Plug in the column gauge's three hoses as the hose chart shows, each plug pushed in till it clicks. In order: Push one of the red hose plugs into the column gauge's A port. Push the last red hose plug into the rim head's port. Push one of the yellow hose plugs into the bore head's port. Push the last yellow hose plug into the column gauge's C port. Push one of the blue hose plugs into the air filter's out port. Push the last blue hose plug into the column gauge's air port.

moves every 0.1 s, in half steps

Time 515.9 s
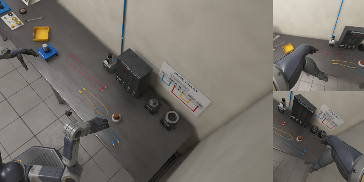C561 R478788340500600500578500562096t515488623i521606624m504606625r487607622l472604602e453801281 L368794448556580479469497405096t515512623i521394624m504394625r487393622l472396602e275808427

R499500497 L499498497
Lm500502500
Li498500500m500519499r500511501l500502501
Li496500500m500544485r500542494l502524507
Li495500500m502554462r502563467l506554496
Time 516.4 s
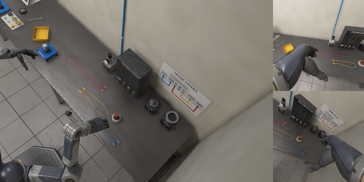C561 R478789340500600500578500562096t515488623i521606624m504606625r487607622l472604602e453801281 L368794448556580479469497405085t515512623i518395624m504430616r487426619l473413608e275808427

Lm502539457r503549448l507560467
Li498500500m502515471l504536455
Lm501504488l501509467
Lm500501494l500499488
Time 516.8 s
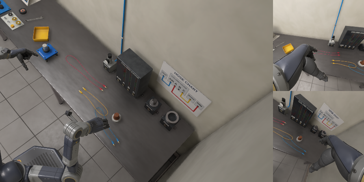C561 R478789340500600500578500562096t515488623i521606624m504606625r487607622l472604602e453801281 L368794448556580479469497405072t515512623i515395624m506457578r490461571l478462564e275808427

Lt500499500i500501500m500500496r500499495l501499494
R498498499504502500500 L498506499500502500500t500491501i500509501
R500496500509504500500e501502494 L495516502501504498500t500486501i500512501
R502494501517508502500e500502473 L489538508500508496500t500486499i500515495
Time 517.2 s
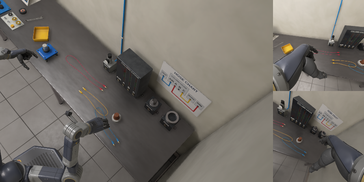C561 R479788341500600505580498561096t515488623i521606624m504606625r487607622l472604602e453801280 L368797449556580478467497406055t515501624i515406625m506456575r490460566l479461560e275810427

R503490504527512504500e499504457 L486560515498514495500t500488493i500514489
R504488506534514503500e499506457 L483580521497516492500t500487485i500513484
R504486511534516503500e498510463 L481596524498518490500t501490485i501510488
R504486511534516503500e501520480 L479602525497518492500t501489489i501510494
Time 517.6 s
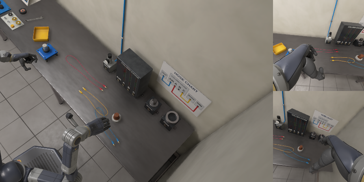C561 R480785344499596529586486549096t515488623i521606624m504606625r487607622l472604602e452803271 L364816454557576469455498411030t516485609i516424608m506456575r490460566l479461560e272830423

R503484512536516504500e503528490 L479602525496518494500t501489496i501509499
R502484510536516504500 L481602526499518497500t501492499i501505500
R498484508534514503500 L481602524501518498500t500498500i500503500
R495482506534514503500 L481600524504516502500i500502500e507552472
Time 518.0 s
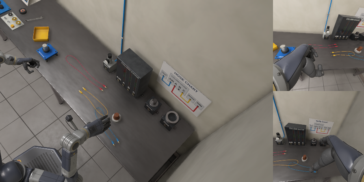C561 R480781348501585553591478534096t515488623i521606624m504606625r487607622l472604602e453809269 L360839459554574460443498418017t517476607i517431608m506456575r490460566l479461560e273848416

R493482505534516503500 L481600524505516507500t500501500e506536478
R491482505534516503500 L481596524507518508500t500501499e509528486
R488482503536516504500 L483588521507518508500t500497499i501504499m500500498r500500499l500500499e511522492
R484482501536516504500 L487574518509518509500t500497500i500500499m500500499r500499500l500499500e512514499
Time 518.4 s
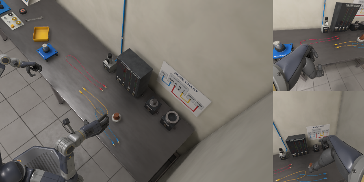C561 R478777350507568573595473515096t515488623i521606624m504606625r487607622l472604602e453817269 L356860465544579457433498426015t517476606i518434607m506456574r490460566l479461559e274855412

R481482498534514503500 L491560514509518509500t500497500i500502499e512506503
R480484495534514503500 L493542510508514506500i499498500m500500501r500500501l500500501
R479486492534516503500 L496524505505510504500i500499501
R479488492534516503500e498542523 L497510501
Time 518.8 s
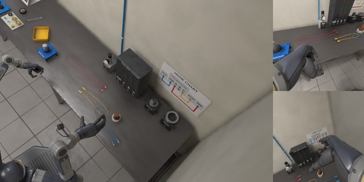C561 R474773350515547587597474497096t515488623i521606624m504606625r487607622l472604602e453824270 L355869467537582457426498433014t517473606i517433608m506456574r490460567l479461560e276856412

R479488492534514503500 L498502499502502501500
R478490491533514505500
R476490490533516505500
R477490489536516504500
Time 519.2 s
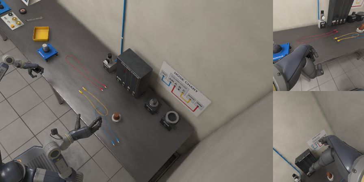C561 R470770348525523594596480479096t515488623i521606624m504606625r487607622l472604602e452832275 L354869467536583457425498434014t517473606i517433608m506456574r490460567l479461560e276856413

R477492489536516504500
R478494490534516503500
R479494492534514503500e494520522
R481494493534514503500
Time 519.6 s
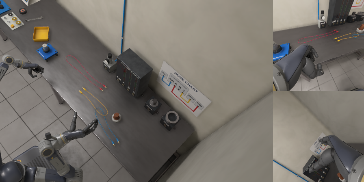C561 R466767347536499593593490464096t515488623i521606624m504606625r487607622l472604602e450837280 L354869467536583457425498433014t517473606i517433608m506456574r490460567l479461560e276856413

R484496492534516503500
R489500495528514502500
R493500497519508502500
R495498496510504503500
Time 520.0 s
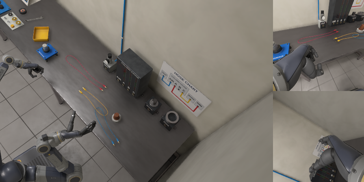C561 R464766346544483588590500456096t515488623i521606624m504606625r487607622l472604602e449841286 L354869467536583457425498433014t517473606i517433608m506456574r490460567l479461560e276856413

L499498497
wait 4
R500500496 L499498497
L498496495
R498498495
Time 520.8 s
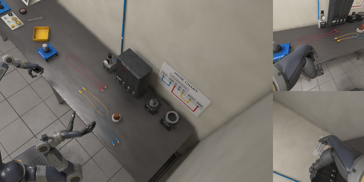C561 R464766346544483588589500455096t515488623i521606624m504606625r487607622l472604602e449841286 L354869467536583457425498433014t517473606i517433608m506456574r490460567l479461560e276856412

L499498497
hold
hold
Re494512513
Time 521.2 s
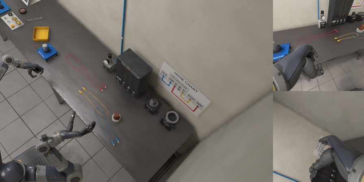C561 R464766346544483588589500455096t515488623i521606624m504606625r487607622l472604602e449841286 L354869467536583457425498433014t517473606i517433608m506456574r490460567l479461560e276856412

Re484528541
Re477536562
Re472534566
Re468530567
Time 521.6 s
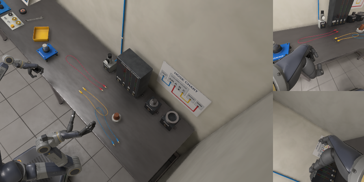C561 R464766346544483588590500455096t515488623i521606624m504606625r487607622l472604602e444846298 L354869467536583457425498433014t517473606i517433608m506456574r490460567l479461560e276856412

Re464528565
Re462524564
Re469516550
hold
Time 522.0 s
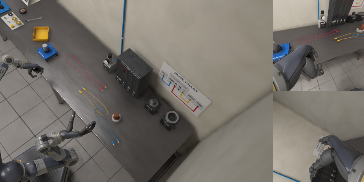C561 R464766346544483588590500455096t515488623i521606624m504606625r487607622l472604602e437851311 L354869467536583457425498433014t517473606i517433608m506456574r490460567l479461560e276856412

hold
hold
B502498500
B506494501
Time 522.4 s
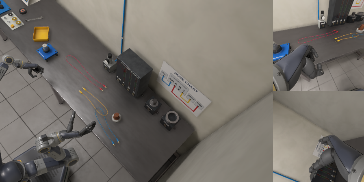C561 R464766346544483588589500455096t515488623i521606624m504606625r487607622l472604602e437851311 L355869467537583457425498433014t517473606i517433608m506456574r490460567l479461560e276856412

B512489502
B518484503
B524478503
B530473504
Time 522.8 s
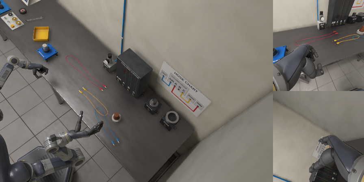C561 R476766346543483588590500456096t515488623i521606624m504606625r487607622l472604602e447851311 L365869466537583457426498433014t517473606i517433608m506456574r490460567l479461560e286856411

R503500495 B535469505
B538465505
B542462506
B545459506
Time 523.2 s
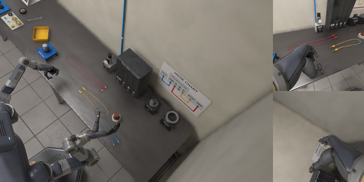C561 R499766347542483589591500458096t515488623i521606624m504606625r487607622l472604602e470851312 L386869465538583458427498431014t517473606i517433608m506456574r490460567l479461560e307856409

B548457507
B550455507
B551454507
B551453507
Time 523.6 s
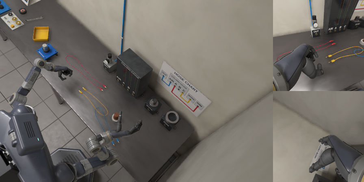C561 R529766349540483590591500460096t515488623i521606624m504606625r487607622l472604602e499851313 L413869465538583459429498430014t517473606i517433608m506456574r490460567l479461560e334856407

B551453507
B550455507
B548457507
B546459506
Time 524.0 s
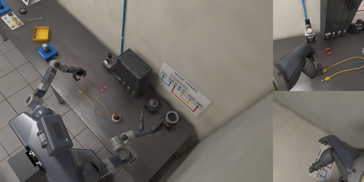C561 R558766351538483591592500462096t515488623i521606624m504606625r487607622l472604602e529851315 L439869465539583460430498428014t517473606i517433608m506456574r490460567l479461560e362856405

B543461506
B539464505
B534468505
B530473504
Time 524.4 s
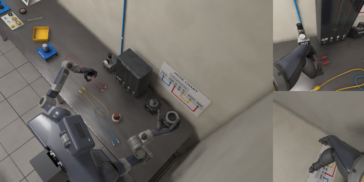C561 R580767353536483592593500463096t515488623i521606624m504606625r487607622l472604602e553851317 L460869465540583460431498427014t517473606i517433608m506456574r490460567l479461560e384856404

B525478504
B519483503
B513488502
B507494501
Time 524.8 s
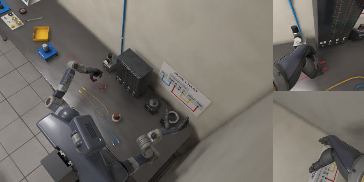C561 R590766355536483592593500464096t515488623i521606624m504606625r487607622l472604602e565851318 L469869465540583461432498427014t517473606i517433608m506456574r490460567l479461560e395856404

hold
hold
hold
hold
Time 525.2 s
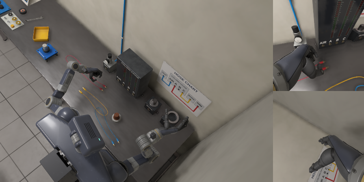C561 R588766355536483592593500464096t515488623i521606624m504606625r487607622l472604602e565851318 L468869466540583461432498427014t517473606i517433608m506456574r490460567l479461560e396856404

hold
hold
hold
R498498496
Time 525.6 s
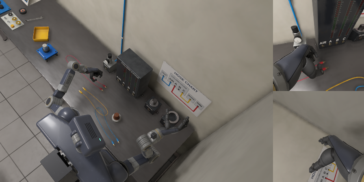C561 R589766355536483592593500464096t515488623i521606624m504606625r487607622l472604602e565851318 L468869466540583461432498427014t517473606i517433608m506456574r490460567l479461560e396856404

hold
hold
E507502
E529507
E561515
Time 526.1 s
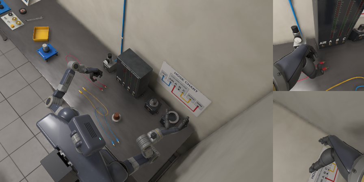C561 R589766355536483592593500464096t515488623i521606624m504606625r487607622l472604602e565851318 L468869466540583461432498427014t517473606i517433608m506456574r490460567l479461560e396856404

E592523
E609528
E609528
E589522
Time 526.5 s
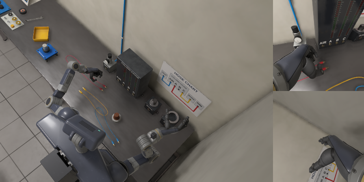C561 R589766355536483592593500464096t515488623i521606624m504606625r487607622l472604602e565851318 L468869466540583461432498427014t517473606i517433608m506456574r490460567l479461560e396856404

E556514
hold
hold
hold
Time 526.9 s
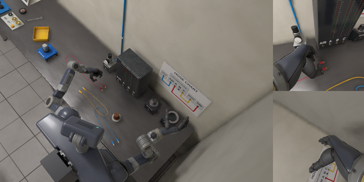C561 R589766355536483592593500464096t515488623i521606624m504606625r487607622l472604602e565851318 L468869466540583461432498427014t517473606i517433608m506456574r490460567l479461560e396856404

hold
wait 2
L494508500501500502500
L488524502503498503500
L487550501507498506500
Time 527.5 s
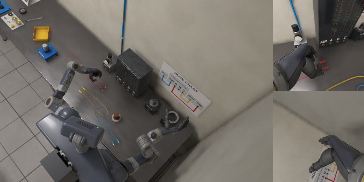C561 R589766355536483592593500464096t515488623i521606624m504606625r487607622l472604602e565851318 L467871466540583462432498426014t517473606i517433608m506456574r490460567l479461560e396857403

L492572497508496510500
L501578491510496509500e506532470
L506568489510496509500
L508548488507498508500
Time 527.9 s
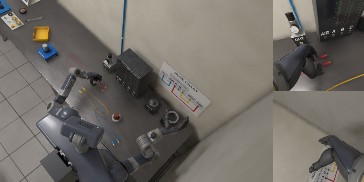C561 R589766355536483592593500464096t515488623i521606624m504606625r487607622l472604602e565851318 L467888465535588468434498424014t517473606i517433608m506456574r490460567l479461560e397864397

L507528491504498505500
hold
hold
L499498498
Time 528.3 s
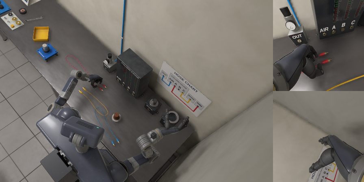C561 R589766355536483592593500464096t515488623i521606624m504606625r487607622l472604602e565851318 L467892465533589470435498424014t517473606i517433608m506456574r490460567l479461560e398866395

hold
hold
L504504494
L509510490
L512516487
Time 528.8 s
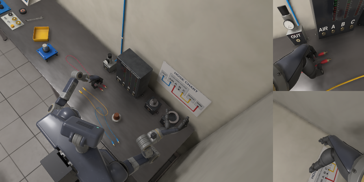C561 R589766355536483592593500464096t515488623i521606624m504606625r487607622l472604602e565851318 L469894464533589470435498424014t517473606i517433608m506456574r490460567l479461560e398867394

L515522483503500501500
L516528485
L514528486
L509524490
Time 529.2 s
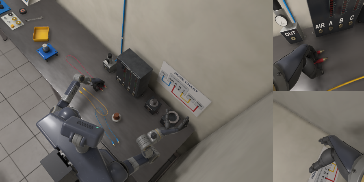C561 R589766355536483592593500464096t515488623i521606624m504606625r487607622l472604602e565851318 L472900461533590471435499424014t517473606i517433608m506456574r490460567l479461560e400870391

L505520492
L504514494e499500498
L503506497
hold
